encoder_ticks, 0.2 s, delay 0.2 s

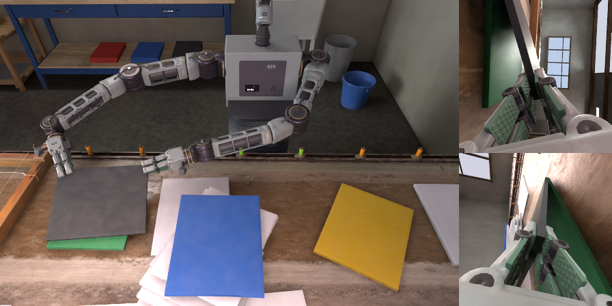R joints 77 80 -88 41 -8 67 4, 612 -769 99, 84 47 -28, -31 -3 -95, 11. L joints 77 -15 -92 58 -32 -4 38, 581 -460 99, 33 -94 -8, 31 3 95, 10. Torso joints 150. Camera 1432 -109 1000, -72 -3 -69, -3 100 -1
2924,2961,1051,2519,1959,2811,2097,11,2919,1875,999,2708,1689,2007,2478,10,150

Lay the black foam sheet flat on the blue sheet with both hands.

2922,2945,1052,2500,1959,2814,2097,26,2921,1875,996,2709,1690,2002,2479,6,150
